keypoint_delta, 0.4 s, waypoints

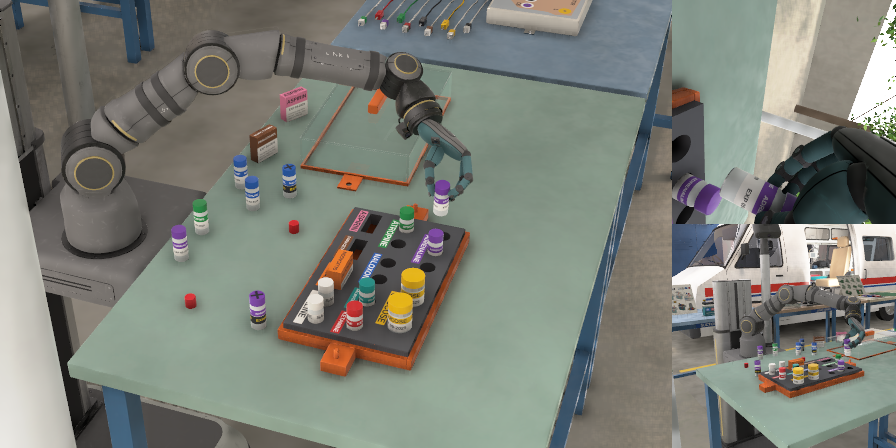R 164 996 1497, -22 58 -79, 96 -1 -27, 18, tips 13 23 104, 19 54 106, 3 55 105. Camera 1120, 0 58 82, 100 1 0

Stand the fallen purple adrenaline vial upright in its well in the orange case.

R501558524526463470498463482t502519494i499487496m500494498
